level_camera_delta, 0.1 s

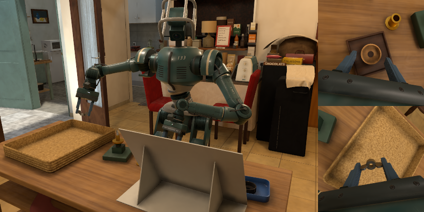R -403 419 1317, -21 88 -42, -90 -34 -26, 51. L 36 546 1156, -31 88 -35, -75 0 67, 72. Base. Camera 598, -1 28 96, 100 2 0

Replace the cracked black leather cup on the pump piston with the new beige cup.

R500500500500500500490 L494518494500500500500 B500500500
